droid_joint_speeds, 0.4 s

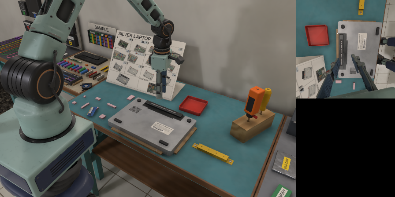R joints -3 41 -21 103 20 41 51, 513 -114 146, -1 -1 -100, -98 -18 1, 46. Torso joints 444. Base. Camera -277 -503 709, 72 41 -56, 49 -87 -2

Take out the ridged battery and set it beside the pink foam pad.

[-0.03, 0.27, -0.06, -0.17, 0.22, -0.04, 0.45, 0.67, 0.000, 0.000, 0.000, 0.000]
